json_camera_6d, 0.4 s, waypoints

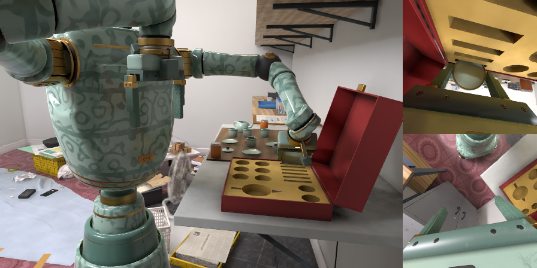R -88 -36 599, -1 97 23, 63 -17 76, 110. L 303 76 970, 13 53 84, -98 -5 18, 74. Base. Camera 362, 1 -97 -23
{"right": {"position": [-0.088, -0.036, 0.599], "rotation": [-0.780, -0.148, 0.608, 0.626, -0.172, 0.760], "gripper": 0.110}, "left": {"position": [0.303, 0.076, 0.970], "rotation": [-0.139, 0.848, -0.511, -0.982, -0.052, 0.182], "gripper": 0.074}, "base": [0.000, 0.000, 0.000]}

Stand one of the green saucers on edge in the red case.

{"right": {"position": [-0.089, -0.036, 0.599], "rotation": [-0.780, -0.147, 0.608, 0.626, -0.172, 0.761], "gripper": 0.110}, "left": {"position": [0.302, 0.088, 0.972], "rotation": [-0.139, 0.847, -0.513, -0.982, -0.050, 0.184], "gripper": 0.064}, "base": [0.000, 0.000, 0.000]}
